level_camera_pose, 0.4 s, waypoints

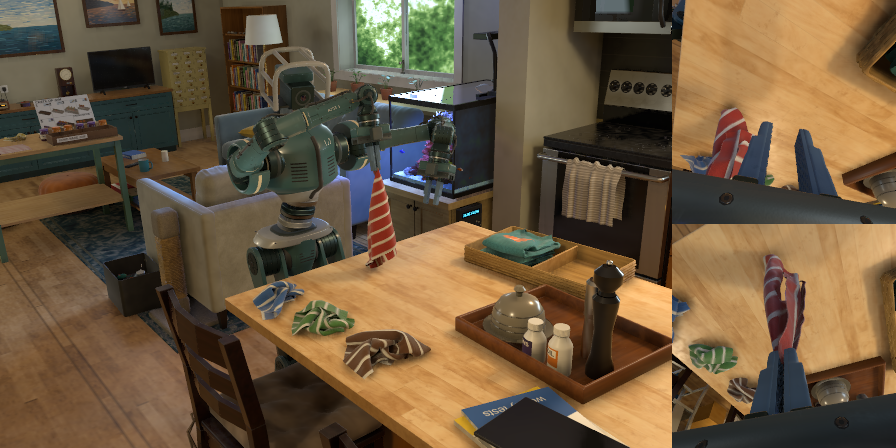R 93 505 1918, 10 97 -23, 90 1 43, 3. L 271 650 2019, -23 92 -32, 81 -1 -59, 24. Base. Camera 843, -2 33 94, 100 5 0
R523626730510597477590501543003 L568662755477592468581499441024 B500500500

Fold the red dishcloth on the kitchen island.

R516636725511597480587501549005 L564665755482596479571498430024
